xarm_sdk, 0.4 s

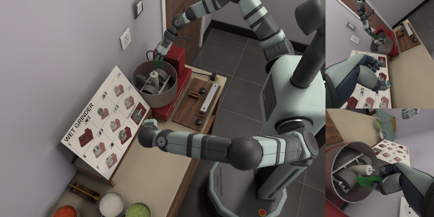R 587 -321 1082, 38 -16 -91, 36 93 -2, 9, tips 12 28 104, 21 49 106, 5 50 105, -8 36 47. L 564 150 1146, 1 0 -100, -17 98 0, 45, tips 12 -11 104, 18 -68 106, 3 -68 105, -10 -69 102. Base. Camera 450 640 2085, 8 -55 -83, -100 -9 -4
right.set_servo_cartesian([587.2, -321.4, 1081.5, -179.0, 24.1, 159.2])
right.set_gripper_position(92)
right.move_thumb(12.5, 28.1, 104.2)
right.move_index(20.6, 49.2, 105.7)
right.move_middle(4.8, 49.5, 105.4)
right.move_ring(-8.2, 35.8, 46.6)
left.set_servo_cartesian([563.7, 150.2, 1146.0, -179.8, 0.6, -170.0])
left.set_gripper_position(474)
left.move_thumb(12.4, -10.7, 104.1)
left.move_index(18.0, -68.2, 105.5)
left.move_middle(3.1, -68.2, 105.3)
left.move_ring(-10.2, -69.0, 102.3)
base.move(0.0, 0.0, 0.0)

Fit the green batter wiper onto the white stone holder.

right.set_servo_cartesian([642.2, -314.7, 1065.1, -179.1, 24.5, 159.1])
right.set_gripper_position(0)
right.move_thumb(14.6, 46.6, 97.2)
right.move_index(18.0, 37.8, 101.3)
right.move_middle(4.8, 39.5, 100.4)
right.move_ring(-8.2, 35.4, 46.9)
left.set_servo_cartesian([563.8, 150.3, 1145.8, -179.7, 0.5, -170.1])
left.move_thumb(12.5, -10.6, 104.1)
left.move_index(18.0, -67.7, 105.5)
left.move_middle(3.8, -68.3, 105.3)
left.move_ring(-10.3, -68.8, 102.2)
base.move(0.0, -0.1, 0.0)
